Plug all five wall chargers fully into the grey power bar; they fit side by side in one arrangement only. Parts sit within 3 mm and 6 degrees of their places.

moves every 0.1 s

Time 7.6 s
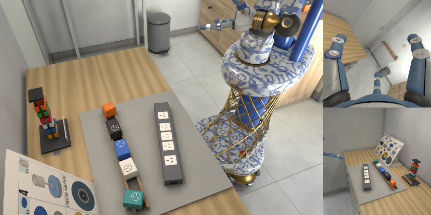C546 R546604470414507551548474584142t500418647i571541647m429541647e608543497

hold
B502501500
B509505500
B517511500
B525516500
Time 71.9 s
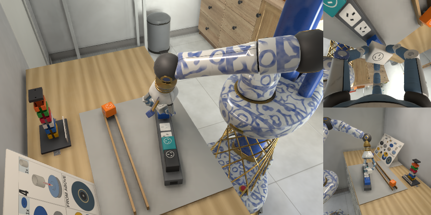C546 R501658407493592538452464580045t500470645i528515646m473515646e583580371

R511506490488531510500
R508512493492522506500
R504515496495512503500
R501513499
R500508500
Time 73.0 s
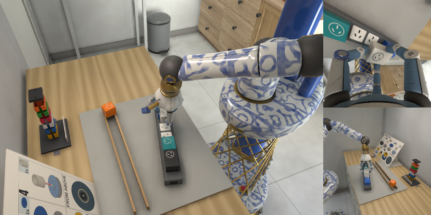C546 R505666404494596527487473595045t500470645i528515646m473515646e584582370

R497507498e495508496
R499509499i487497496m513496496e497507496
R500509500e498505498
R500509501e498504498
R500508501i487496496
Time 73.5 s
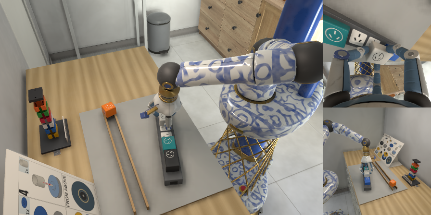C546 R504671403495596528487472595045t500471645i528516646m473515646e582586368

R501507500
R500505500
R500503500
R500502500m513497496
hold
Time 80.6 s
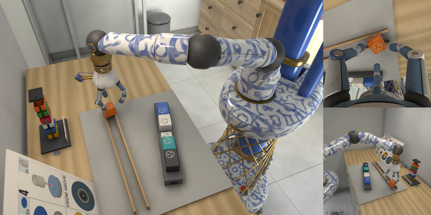C546 R451670423500600501542499591064t500460647i535520646m465520647e527597397

R500500500500500500500
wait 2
R496502497
R493506496499499500500
R495512497
R499516499t500503500i498499501m503499500
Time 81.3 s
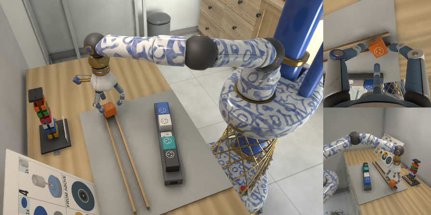C546 R449672422501600500541500591064t500460647i535520646m465520647e526599398

R500513500t500509500i493496501m507496500
R500508500t500505500i491494500m509495500
R501504500t500506500i495497500m504498500
Rt500501500m501500500
Rt500508498i492496497m508495497
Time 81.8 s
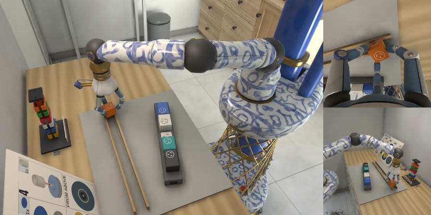C546 R450676422500600500541500591050t500467647i528516647m471517647e525601397

Rt500514495i484491493m517490493
Rt500517494i480488491m521488491
R500500500i482490492m519488492
R500499500
R500494500i483491493m518488492
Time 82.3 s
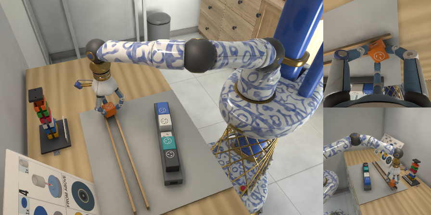C546 R450677422500600500541500591045t500469646i525515645m473516646e525601397

R500486500500499500500t500514495i484491494m517488493
R501473499500497500500
R504463498500494500500e507484500
R512464494500484500500
R520471489500473500500i485492494
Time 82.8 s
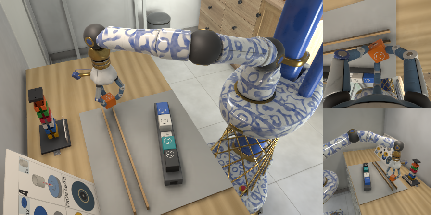C546 R452662421500600500529500596045t500469646i525515646m473516646e529593397

R526482485500464499500m516489493
R530494483500459499500
R532500482500457499500e528480487
R532500482500457499500e528481489
R532499483500456499500e528479493
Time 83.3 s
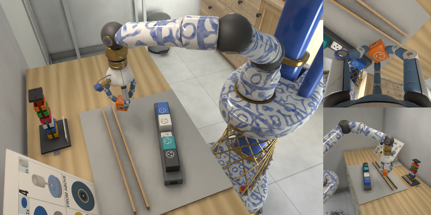C546 R468658412500600500454500589045t500469646i525515646m473516646e545580390

R531500483500456499500
R532500483501456499500
R532500483501457499500
R531499483500457499500
R531499482500456498500e526480507
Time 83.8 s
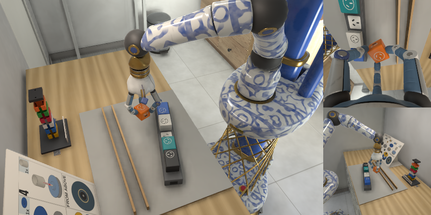C546 R486658402500600501403500525045t500469646i525515646m473516646e561566392

R531500483501457499500
R531501483501457499500
R529504484500460499500
R525509486500465499500
R517511491501476499500m516488493
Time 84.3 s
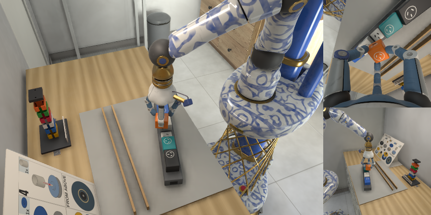C546 R502660394499600502414501450045t500469646i525515646m473516646e573557398

R509510496500488500500
R504506498500495500500
hold
hold
R500500500
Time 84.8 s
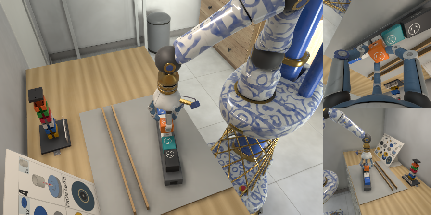C546 R505663392499600503420501440045t500469646i525515646m473516646e573557399

hold
R501502501499501499500
R501504502
R501508502499500500500
R501511501e498505494
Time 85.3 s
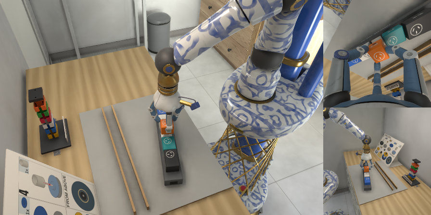C546 R505666393500600502420501440045t500469646i525515646m473516646e572557399

R500511500e497506493
R500510500
R500508500
R500506500
R500503500
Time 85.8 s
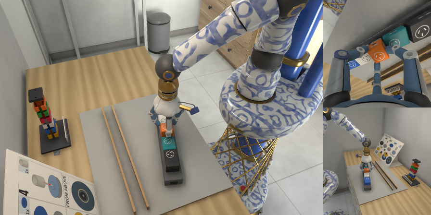C546 R505670393500600502420501440045t500469646i525515646m473516646e570559396

hold
hold
R500502500
R500504500
R500504500
Rt500511496i489494496m512490495
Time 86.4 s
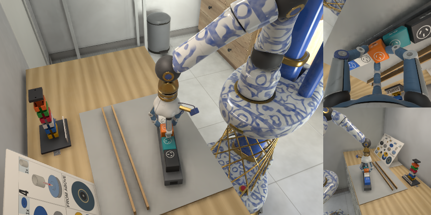C546 R505671393500600502420501440045t500469646i525515646m473516646e570560396

R500500500t500504499i496498499m504497499
Rt500499500i501500500m500501500
R500499500t500499500i501501500m499501500
R500498500t500498500i502501500
R500494500t500498500i502501500m498500500
R499490499t500495500i505503500m495502500
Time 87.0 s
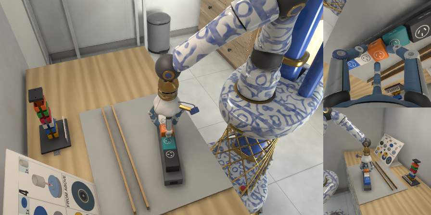C546 R505669393500600501420501440052t500466647i528517646m470517646e570559396

R495488496t500493500i507504500m494503500
R490488492
R484493487499500500500i504502500
R480498484
R484502487499500499500
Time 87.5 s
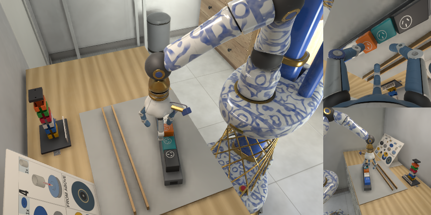C546 R498666387500600501420501440065t500459647i535520646m465520646e568561394

R491505493
R497507498
R499508500
R500508500
R500509500
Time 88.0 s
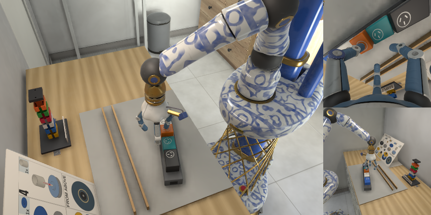C546 R496669386501600500420501440065t500459646i535521646m465520646e564564392

R500511500
R500512500499500501500i501500501
R500509500
Rt500499502
hold
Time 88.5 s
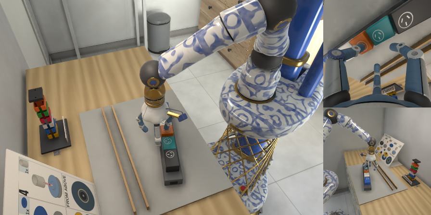C546 R496671386502600501420502440065t500460645i536521647m465520646e563565392

hold
R499504499t500491502i505503499m495503500e503500499
R499498499t500483502i510506500m490506500
R501484501498500503500t500476501i514508500m486508500
R502468502496500506500t500482499i510506500
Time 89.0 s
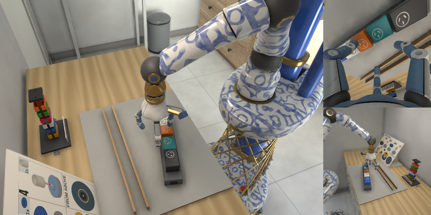C546 R496666386499600499420499440096t500440647i547527647m454527647e565564393

R505459503493500511500t500496499
R508458505491500516500t500504500
R511460507489500520500t500505500
R512463508488500522500
R510474508489500518500
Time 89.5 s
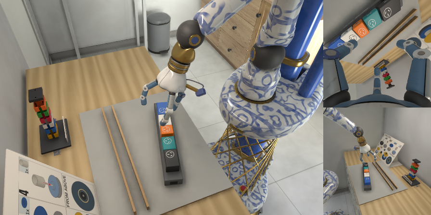C546 R501644389466592480427461444100t500442647i550529647m450529646e585545423

R507486504491500513500e495493585
R504490500493500512500e497501559
R504489501494500511500e508501533
R504493501496500507500
R501498501498500504500
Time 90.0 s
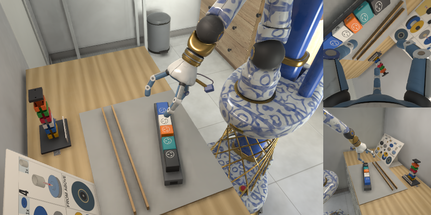C546 R502639389451582470435442450100t500442647i550529647m450529646e586544452

hold
hold
hold
hold
hold
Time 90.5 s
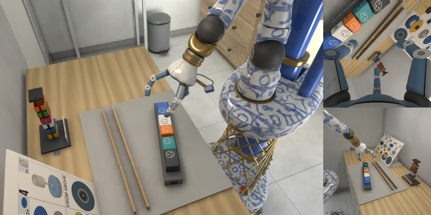C546 R502639389450581469436442450100t500442647i550529647m450529646e587544452

hold
hold
hold
hold
hold
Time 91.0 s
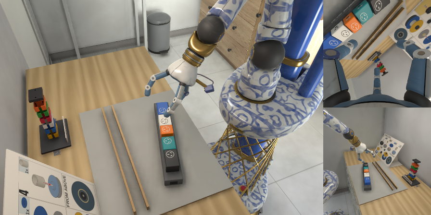C546 R502639389450581469436442450100t500442647i550529647m450529646e587544452

done
